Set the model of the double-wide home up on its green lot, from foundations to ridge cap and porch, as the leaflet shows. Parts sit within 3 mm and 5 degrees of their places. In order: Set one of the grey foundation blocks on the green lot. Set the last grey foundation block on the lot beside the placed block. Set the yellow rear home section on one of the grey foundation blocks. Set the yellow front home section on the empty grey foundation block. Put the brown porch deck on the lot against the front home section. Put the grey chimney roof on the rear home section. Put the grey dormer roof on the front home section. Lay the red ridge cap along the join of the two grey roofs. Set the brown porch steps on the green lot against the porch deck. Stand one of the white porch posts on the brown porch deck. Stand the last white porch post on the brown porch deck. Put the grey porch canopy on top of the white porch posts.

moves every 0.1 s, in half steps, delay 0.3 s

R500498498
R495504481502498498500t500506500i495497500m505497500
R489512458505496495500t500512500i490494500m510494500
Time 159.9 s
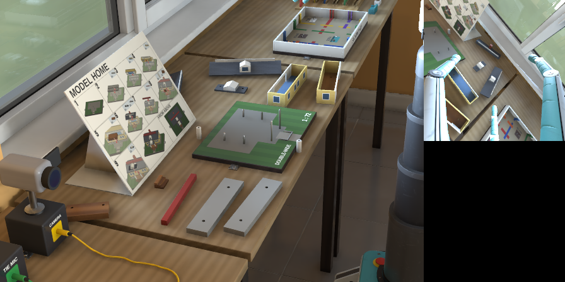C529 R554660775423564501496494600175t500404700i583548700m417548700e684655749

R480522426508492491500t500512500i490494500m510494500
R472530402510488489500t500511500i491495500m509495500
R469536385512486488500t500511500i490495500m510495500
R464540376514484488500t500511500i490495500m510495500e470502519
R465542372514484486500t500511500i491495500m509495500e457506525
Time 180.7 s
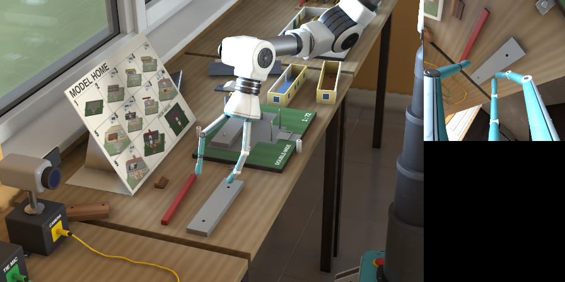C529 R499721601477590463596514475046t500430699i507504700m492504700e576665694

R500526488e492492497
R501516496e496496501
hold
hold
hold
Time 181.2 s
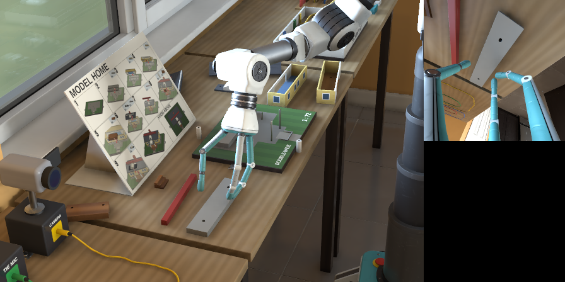C529 R499727595481590461591502459046t500430699i507504700m492504700e573662690

hold
hold
hold
R502500500
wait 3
R500500498
R500504498
R498508498
R498510498
R499512496500502500500
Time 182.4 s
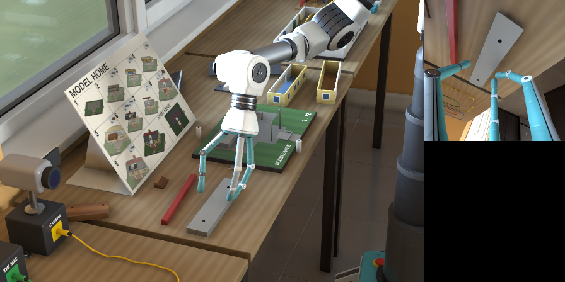C529 R499727595481590461591502459046t500430699i507504700m492504700e573662690

R500514498
R500514498
R502514498
R502514498
R502514498
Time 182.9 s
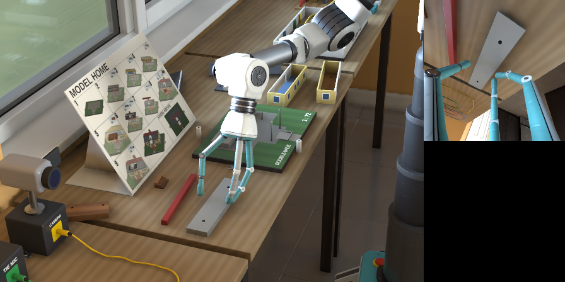C529 R498730595480590461591502458046t500430699i507504700m492504700e573662690

R500514498
R500514498
R500512498
hold
hold
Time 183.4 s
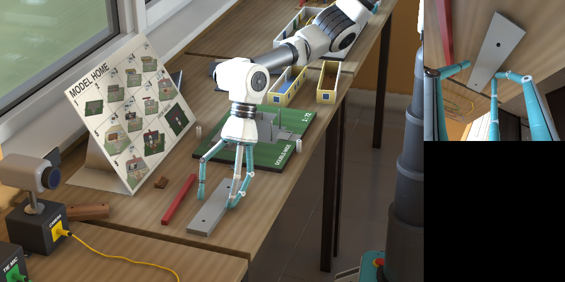C529 R498733595480590461591502458046t500430699i507504700m492504700e574663689

hold
Rt500504501i497498500m503498500
Rt500506501i496497500m505497500
Rt500506500i496497500m505497500
Rt500504500i497498500
Rt500504500
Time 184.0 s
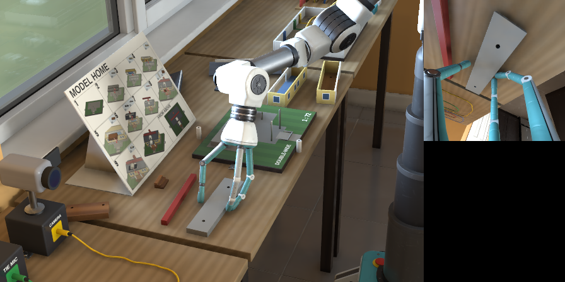C529 R498734595480590461591502458042t500432700i506504700m493503700e574663689

Rt500505500m503499499
hold
Rt500504500i492496497m509496497
Rt500515500i480489490m521489490
Rt500526498i468482482m532482482
Rt500530497i464481479m536481478
Rt500530496i463480478m537480478
Rt500530497
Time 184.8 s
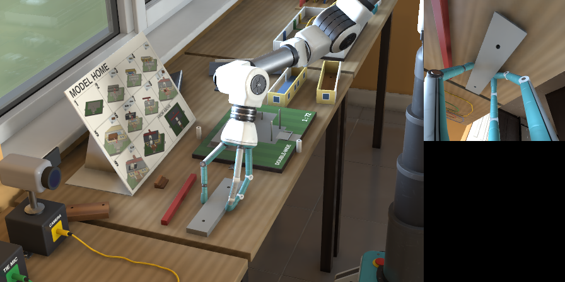C529 R498734595480590461591502458032t500441700i504501700m496501700e574663689

hold
hold
R502470498
R504440503
R509410522
R518402550
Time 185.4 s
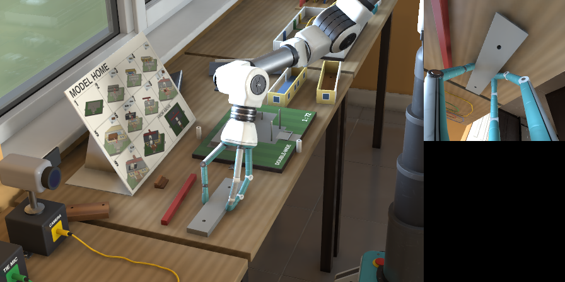C529 R498734595480590461591502458030t500443699i503502700m497502700e574663689

R528416584500498500500
R536436610
R541462629
R544478635e551516618
R546488638
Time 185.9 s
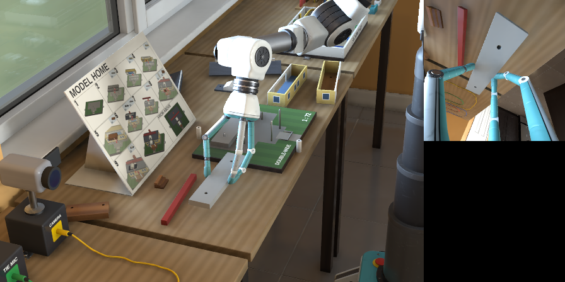C529 R502718606480590461591502458030t500443699i503502700m497502700e574663702

R546494638
R546496638
R544496637500498500500
R546496638
R544494637
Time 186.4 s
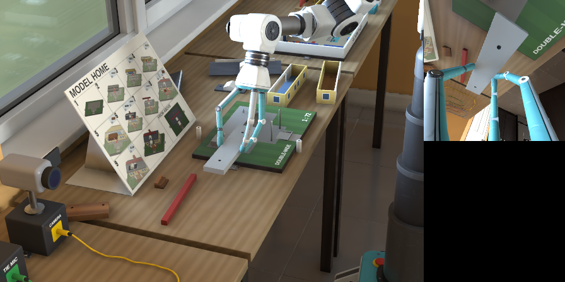C529 R510715634480590461591502458030t500443699i503502700m497502700e585665727

R546496638
R544496635502498498500
R543500629
R539506618
R532516599
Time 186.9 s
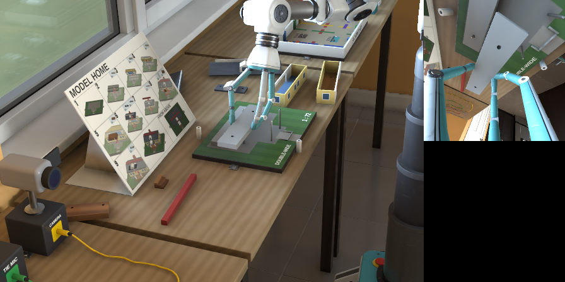C529 R519714662480590460591502459030t500443699i503502700m497502700e601661748

R526524577
R516530547
R508530524
hold
R502510498
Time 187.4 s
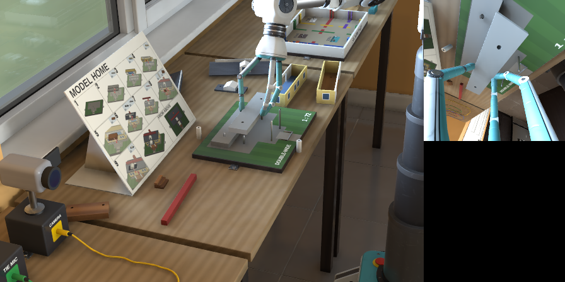C529 R525718682481590461592502460030t500443699i503502700m497502700e613657760

hold
hold
hold
hold
R501502496
R501504496
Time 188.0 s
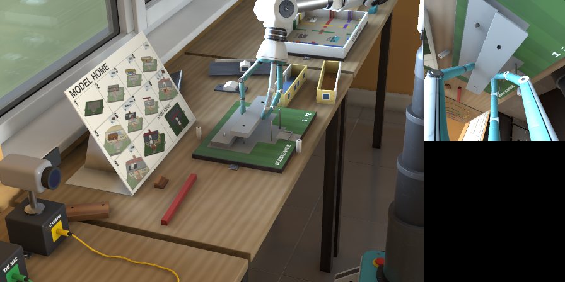C529 R525721683481590461592502460030t500443699i503502700m497502700e614657760

R499508496
R499508496498498500500
R499510496
R501510496
R500510498
R502510498
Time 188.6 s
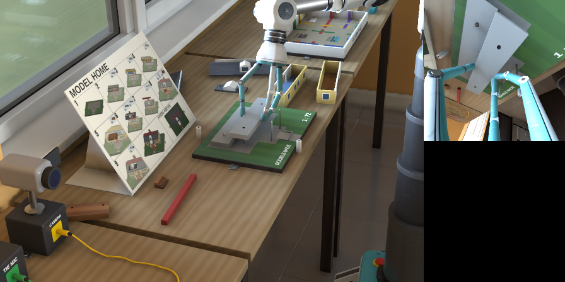C529 R525723683482590460592501460030t500443699i503502700m497502700e614658759

R502510498
R502512498
R500512498
R500512498
R500512498
